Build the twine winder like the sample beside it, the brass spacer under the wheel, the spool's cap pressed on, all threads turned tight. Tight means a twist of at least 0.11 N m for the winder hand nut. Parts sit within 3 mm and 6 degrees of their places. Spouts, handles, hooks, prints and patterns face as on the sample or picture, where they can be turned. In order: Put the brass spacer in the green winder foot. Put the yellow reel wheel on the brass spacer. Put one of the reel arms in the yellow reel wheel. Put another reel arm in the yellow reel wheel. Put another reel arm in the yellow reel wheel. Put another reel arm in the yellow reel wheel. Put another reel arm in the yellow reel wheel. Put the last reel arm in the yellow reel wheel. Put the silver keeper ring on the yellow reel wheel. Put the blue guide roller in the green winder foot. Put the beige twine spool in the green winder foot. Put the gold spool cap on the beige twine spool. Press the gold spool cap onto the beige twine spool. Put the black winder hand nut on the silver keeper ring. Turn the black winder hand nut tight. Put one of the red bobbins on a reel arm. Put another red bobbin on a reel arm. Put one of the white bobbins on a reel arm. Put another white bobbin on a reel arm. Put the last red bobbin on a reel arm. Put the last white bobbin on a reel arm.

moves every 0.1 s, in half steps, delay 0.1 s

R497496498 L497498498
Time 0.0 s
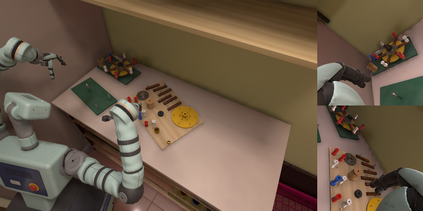C552 R471660359500600500520500598081t513490603i518589604m503590605e471671289 L378638415500600500480500402081t513510603i518411604m503410605e307629390

B500498499
B501491496
B503482492
B504473487
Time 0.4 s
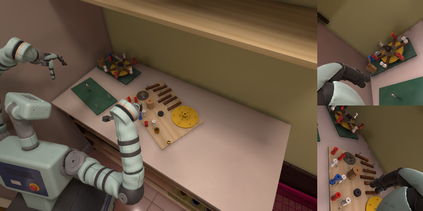C552 R473659358500600500521500598081t513490603i518589604m503590605e473671288 L380638414500600500479500402081t513510603i518411604m503410605e309629390

R508502499 B504465483
B505457480
B506450477
B506445474
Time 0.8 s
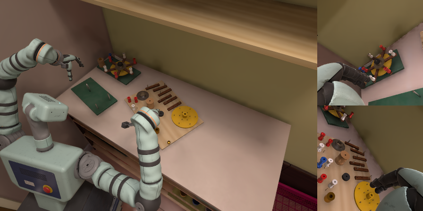C552 R494659349500600500526500597081t513490603i518589604m503590605e487671281 L404638411500600500474500403081t513510603i518411604m503410605e329629391

B507441472
B507436471
B507434470
B507433468
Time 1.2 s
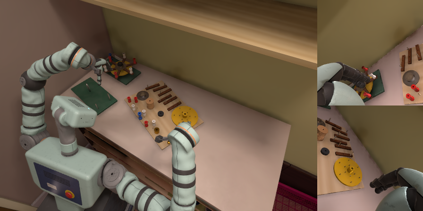C552 R525660333500600500534500594081t513490603i518589604m503590605e511671265 L441638402500600500466500406081t513510603i518411604m503410605e363629389

B507433468
B508434469
B507436470
B507440472
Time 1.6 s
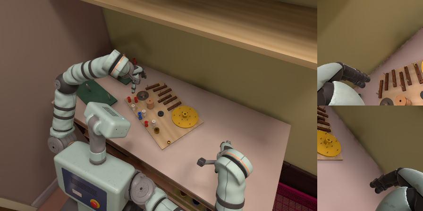C552 R554660314500600500542500591081t513490603i518589604m503590605e537671246 L476638390500600500458500409081t513510603i518411604m503410605e401629383

B507445474
B506450477
B505457480
B504465483
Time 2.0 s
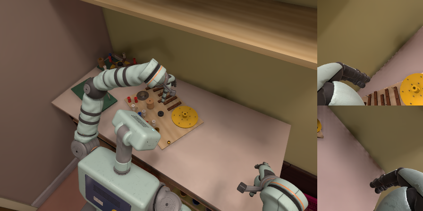C552 R582660293500600500550500586081t513490603i518589604m503590605e557671228 L511638375500600500450500414081t513510603i518411604m503410605e432629376

B503473487
B502481492
L493496502 B501490496
hold
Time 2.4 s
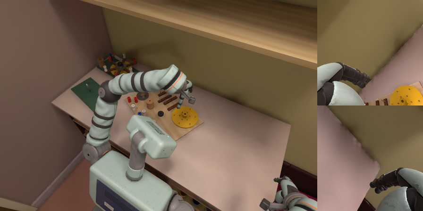C552 R592660283500600500553500585081t513490603i518589604m503590605e566671218 L524638368500600500447500415081t513510603i518411604m503410605e448629371

hold
hold
hold
hold
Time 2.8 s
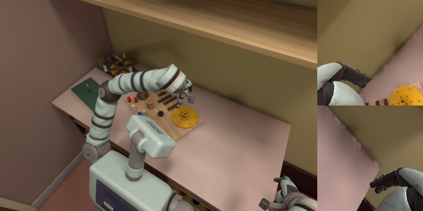C552 R591659283500600500553500585081t513490603i518589604m503590605e567671217 L524637369500600500447500415081t513510603i518411604m503410605e449629371

hold
Li501500500
Lm501500500
Li502500500
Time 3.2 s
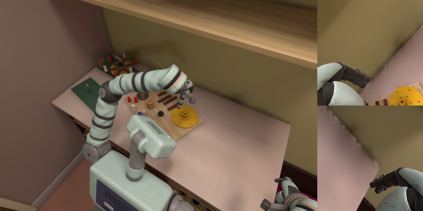C552 R592660283500600500553500585081t513490603i518589604m503590605e567671217 L524638368500600500447500415081t513510603i518411604m503410605e449629370

Lm502500500
hold
hold
hold
hold
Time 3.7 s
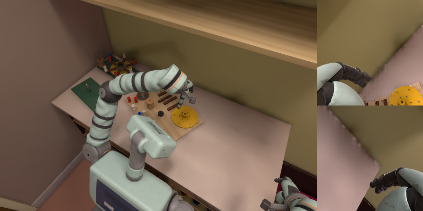C552 R592660283500600500553500585081t513490603i518589604m503590605e567671217 L524638368500600500447500415081t513510603i520411604m506411605e449629370

R494490498 L494490498
R492474494501500498500e496476492 L492472494501500498500e492474487
R493456492e497458488 L492454491e482446474
R492446491e502448491 L490444490501500498500e480432467
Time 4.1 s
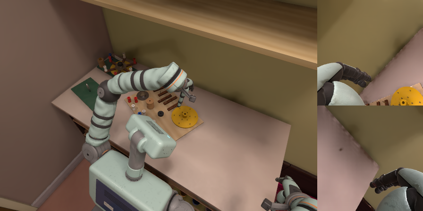C552 R591656283500600501553499585081t513490603i518589604m503590605e566669217 L524633368500600500447500415081t513510603i520411604m506411605e448627369

R495448496e507450498 L495450496e486438469
R501456506e508452499 L501460506e491446476
R504470511e505458494 L504474511e492452487
R503488510499500502500e504474495 L503492512499500502500e496470495
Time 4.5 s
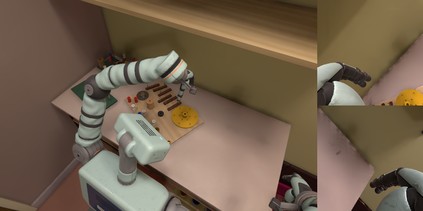C552 R591646282500600501553499585081t513490603i518589604m503590605e566657215 L523623367500600501447501415081t513510603i520411604m506411605e444612361

R499498504 L500500507e501490498
hold
hold
hold
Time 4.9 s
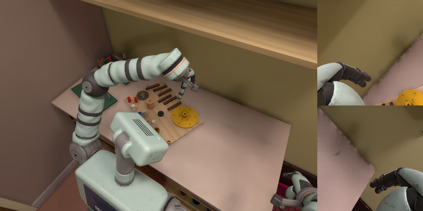C552 R592646283499600500553500585081t513490603i518589604m503590605e566654214 L524624369499600500447500415081t513510603i520411604m506411605e443608361

hold
L495496496498500499500
L499500494495502496500
L504506491489504494500e501504508
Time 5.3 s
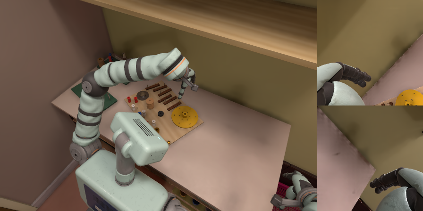C552 R592646283500600500553500585081t513490603i518589604m503590605e566654214 L524623368500600499447499415081t513510603i520411604m506411605e443608361

L511512486483504492500e500506510
L514514478476506489500e500508517
L517516468466508485500e498512523
L518516459459506482500e496514529
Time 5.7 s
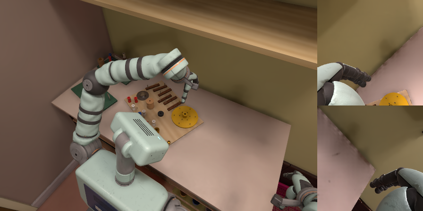C552 R592646283500600500553500585081t513490603i518589604m503590605e566654214 L528627364507598484443490419081t513510603i520411604m506411605e442609363

L519512452448504479500e495516534
L520502443437504478500e492518537
L518492436427500478500e493524540
L512476434416494479500e488526543
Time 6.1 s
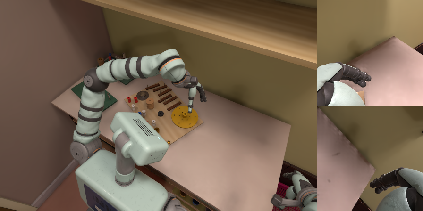C552 R592645283500600500553500585081t513490603i518589604m503590605e566654214 L534629351521581445437468429081t513510603i520411604m506411605e440612370

L508458439404490481500e485530546
L504438448394484485500e484532548
L498422469382480494500e481536548
L495410494372476501500e478538549
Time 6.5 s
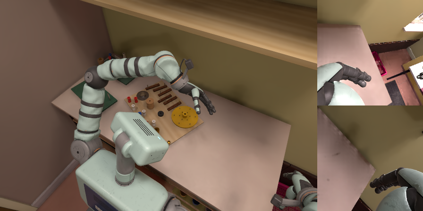C552 R592645283500600500553500585081t513490603i518589604m503590605e566654214 L537617337536519409436434461081t513510603i520411604m506411605e437618379

L495408526366472509500e477540548
L494416558361472518500e474542545
L495436586357474528500e472544544
L497464610355474534500e470544540
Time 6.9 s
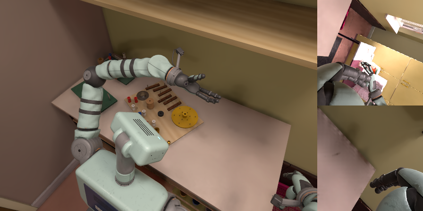C552 R592646283499600500553500585081t513490603i518589604m503590605e566654214 L537596347557440444445422529081t513510603i520411604m506411605e431625389

L495498626354474541500
L493536630356474545500
L488570619361474548500
L479602602367476550500e466540525
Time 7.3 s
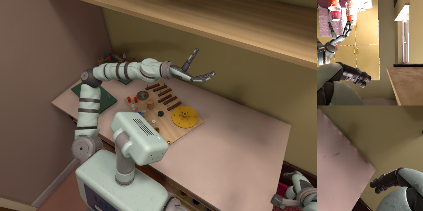C552 R592645283499600500553500585081t513490603i518589604m503590605e566654214 L537599377579448531450473582081t513510603i520411604m506411605e423634396

L468622579373474552500e468542523
L456636555382472554500e465534516
L444640531391472556500e466530512
L436634509402474554500e468526509
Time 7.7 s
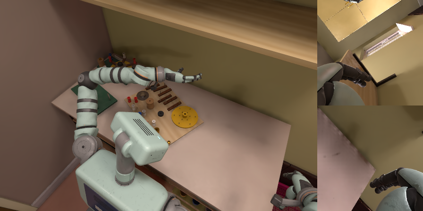C552 R592645283499600500553500585081t513490603i518589604m503590605e566654214 L529631394574528561433528569081t513510603i520411604m506411605e415643401

L427624490414474555500e470524507
L422608477425476554500e471522506
L422594471434478551500e476522505
L426578469447480548500e480516503
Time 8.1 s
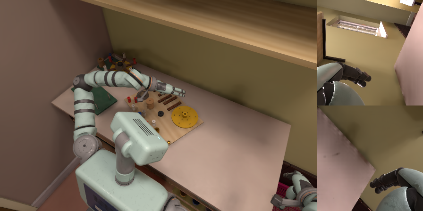C552 R592645283499600500553500585081t513490603i518589604m503590605e566654214 L512660390541584535410530533081t513510603i520411604m506411605e407649402

L430562467456484542500e483516502
L438546469465486536500e486512502
L446534475474490531500e492510501
L458522479480494523500e494508501
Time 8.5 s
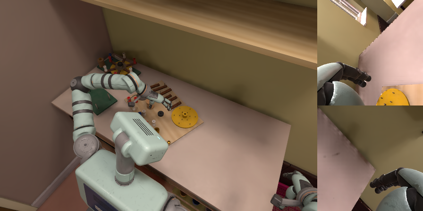C552 R592645283500600500553500585081t513490603i518589604m503590605e566654214 L497674383511599509402509515081t513510603i520411604m506411605e402652403

L472514487485494516500e497504500
L485506494493496510500
L494500495
hold
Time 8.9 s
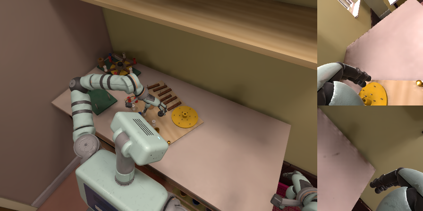C552 R592645283500600500553500585081t513490603i518589604m503590605e566654214 L491677380500600500401500511081t513510603i520411604m506411605e400653402

hold
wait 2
L497496500
L496494499
hold
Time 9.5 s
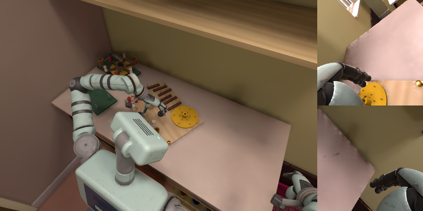C552 R592645283500600500553500585081t513490603i518589604m503590605e566654214 L491677380500600500401500511081t513510603i520411604m506411605e400653402

hold
L498500499i500501500
L498512499500502500500t500494501i500509501m500506500
L498530499500504500500t500489501i500514501m500512500
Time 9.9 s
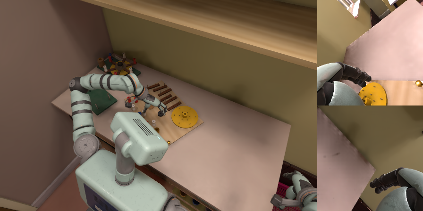C552 R592645283500600500553500585081t513490603i518589604m503590605e566654214 L491677380500600500401500511081t513510603i520412605m506411605e400653402

L500554497500506500500t500488501i500514501m500512500
R497496500 L500572497500508500500t500488500i500512500m500512500
L500576497500508500500t500489500i500509500m500512500
L501572498500508500500t500495500i500503500m500507500
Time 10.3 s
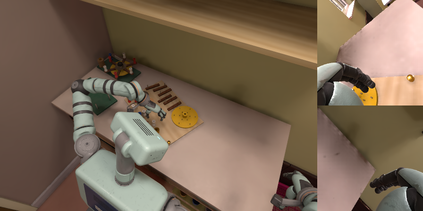C552 R592645283500600500553500585081t513490603i518589604m503590605e566654214 L492689379500600500401500515060t513498605i520427606m506424605e400658404

L500554497500506500500t500495500i500503500m500505500
L498532499t500499500i500500499m500501500
L498514499501502498500t500490499i500505499m500505499
Lt500499500i500501500m500502500
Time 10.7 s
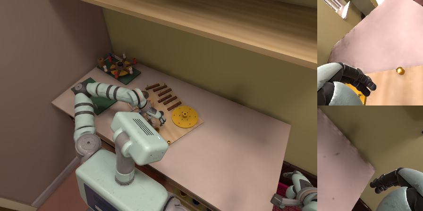C552 R592645283500600500553500585081t513490603i518589604m503590605e566654214 L492702379500600500402500520046t513491605i520433605m505432605e400665406

Lt500492499i500504500m500504499
Lt500501500i500499500m500499500
L498500499i500499500
L497510500
L497524500
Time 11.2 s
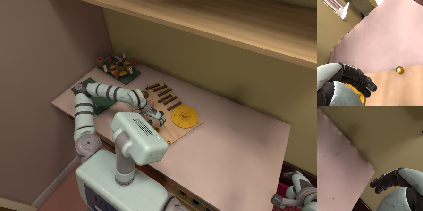C552 R592645283500600500553500585081t513490603i518589604m503590605e566654214 L492702379500600500402500520039t513486604i520434605m505434605e400666406

L497538500
L497548500
L497552500
L497548500
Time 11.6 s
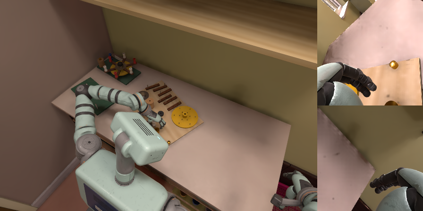C552 R592645283500600500553500585081t513490603i518589604m503590605e566654214 L492709379500600500402500520041t513487604i520434605m506433605e399670406

L498538499
L497526498
L497510498
hold
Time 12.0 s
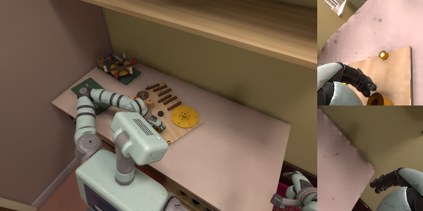C552 R592645283500600500553500585081t513490603i518589604m503590605e566654214 L492720380500600500402500520041t513487604i520434605m506433605e399676407

hold
L499498502t500495500i500505500m500504500
L500498503
Li500505500m500504500
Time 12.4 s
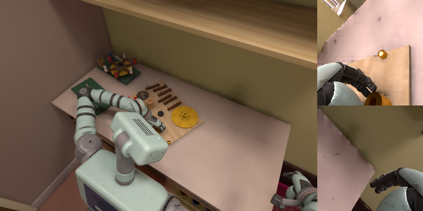C552 R592645283500600500553500585081t513490603i518589604m503590605e566654214 L492721380500600500402500520037t513485604i520436605m505435605e399676407

Lt500496500i500504500m500504500
Lt500497500i500504500m500504500
Lt500497500i500504500m500504500
Lt500497500i500504500m500504500
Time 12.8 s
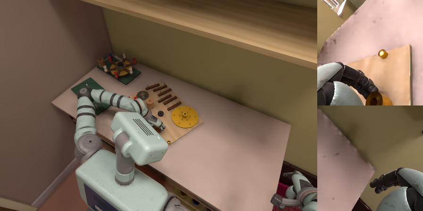C552 R592645283500600500553500585081t513490603i518589604m503590605e566654214 L492721380500600500402500520028t513481604i520441605m505440605e400676407

L498494499t500496500i500499500m500504500
L498480499t500501500i500499500m500504500
L496464499500498500500t500498500i500502500m499500500
L489446504499496502500t500494498i500505499m500501499
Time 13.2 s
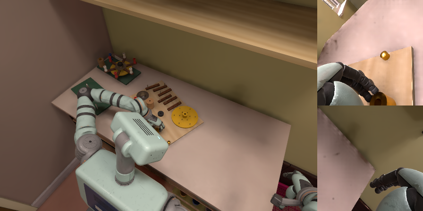C552 R592645283500600500553500585081t513490603i518589604m503590605e566654214 L492718380500600500402500520025t513480605i520441605m505444605e400675407

L478434513497494500500t500489498i499507499m500503499
L454440531498488499500t501490498i499506499m500504499
L431456546500480500500t500499501i500502501m500503501
L415474556500474500500t499501502i501502501m500503501
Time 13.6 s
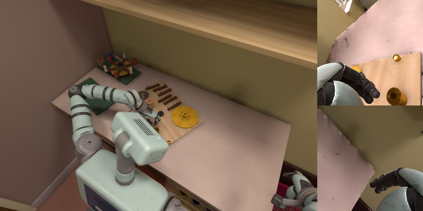C552 R592645283499600500553500585081t513490603i518589604m503590605e566654214 L485706385500600499401500512011t513471603i519448604m505447604e392667404

L408486563500472500500t499501502i501503501m500503501
L404492565502472501500t500497500i500505500m500505500
L405492564502472501500t500495500i500506500m500505500
L405490564499470502500t500495500i500506500m500505500
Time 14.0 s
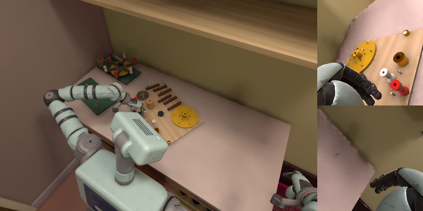C552 R591645283500600500553500585081t513490603i518589604m503590605e566654214 L464703399500600500400500491008t513471605i520452606m505451605e371660389

L405490566499470502500t500496500i500506500m500505500
L405492564502472501500t500495500m500505500
L405492564502472501500t500498499m500501499
L406490565500472503500t500494498i499504498m500502498e478488456
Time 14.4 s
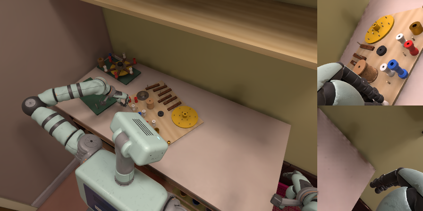C552 R591645283500600500553500585081t513490603i518589604m503590605e567654214 L443701413501600500405501469000t513466605i520457606m505456605e360651371

L406490565500472503500t501490497i498506498m500504498
L405492564502472501500t501489496m500505498
L405492564502470501500t501497499i499502499m500501500
L406492565499470502500
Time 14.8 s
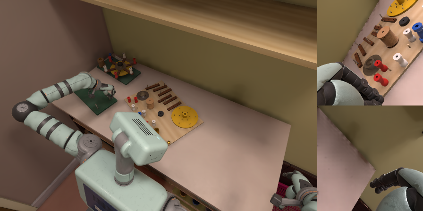C552 R591645283500600500553500585081t513490603i518589604m503590605e567654214 L422700427501600500414500449000t513463604i520458605m506458604e356648361

L406492565499472502500
L406492565502472501500t501496499
L406492565502470501500m500501500
L408492563500470503500t501496499i501500500
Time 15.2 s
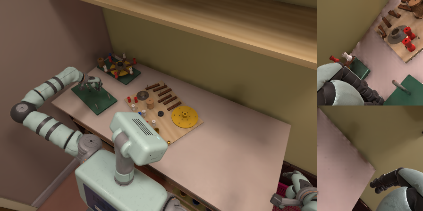C552 R591645283500600500553500585081t513490603i518589604m503590605e567654214 L401698442501600500428500431000t512466604i519460605m505457604e355648360

L410492563500472503500
L421494556502476501500
L435494546502480501500
L455496534500484503500
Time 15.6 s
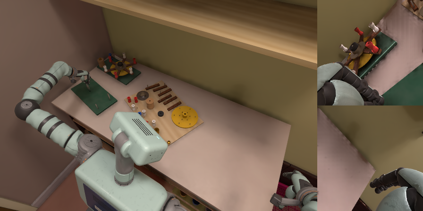C552 R591645283500600500553500585081t513490603i518589604m503590605e567654214 L382697455501600500443500418000t512465604i520460605m505457605e356649364

L473498520500490503500
L488498509500496500500
hold
L501498498
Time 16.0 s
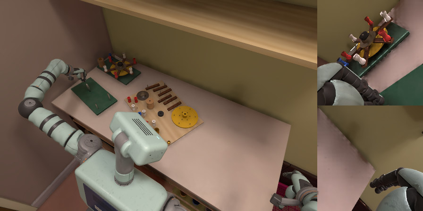C552 R591645283500600500553500585081t513490603i518589604m503590605e567654214 L376696459500600499448500415000t512465604i520460605m505457605e358651367

hold
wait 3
L502498497
hold
hold
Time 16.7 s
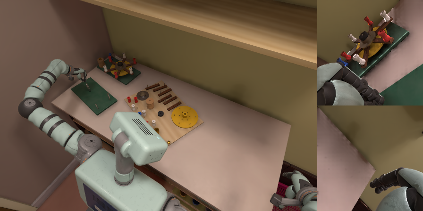C552 R591645283500600500553500585081t513490603i518589604m503590605e567654214 L377697459500600500448500415000t512465604i520460605m505457605e358651367

hold
L513498490500504500500t500499499i500498500m500499500
L528500479500508500500t500509501i501489502m500490501
L546502465500512500500t500519501i501480502m501480501
L563502452500518500500t501521500i501479500m500481500
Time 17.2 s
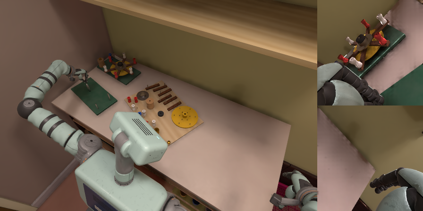C552 R591645283500600500553500585081t513490603i518589604m503590605e567654214 L380697457500600499445500416000t512467604i520459605m505455605e357650366

L579504442500522500500i500483499m500485499e491496478
L589508434500526500500i499489498
L593508432500528500500m500496500
L594508431498528499500
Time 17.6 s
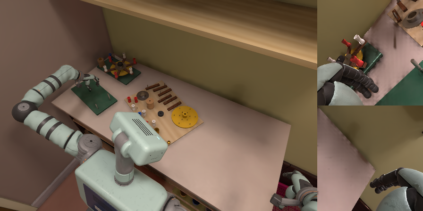C552 R591645283500600500553500585081t513490603i518589604m503590605e567654214 L397699445499600500433499426038t513486604i521437606m506435605e355648361

L594508431500528497500
L593508432500528497500i500499500
L593508432498526499500
L593508432498528499500
